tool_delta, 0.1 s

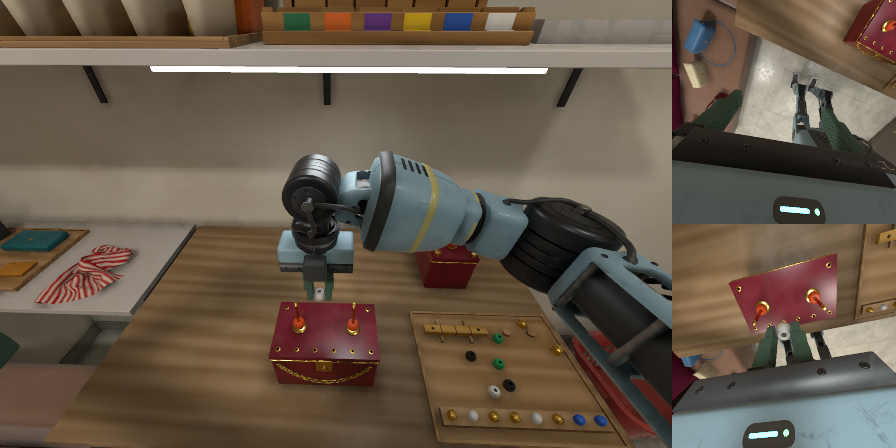R -29 380 302, 0 100 -1, 100 0 -3, 20. L -326 203 98, 0 100 0, 99 0 12, 110. Base. Head -7 37. Camera 1409, 0 60 80, 100 0 0

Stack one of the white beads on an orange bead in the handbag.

R505468503501500500480 L500500500 E500500
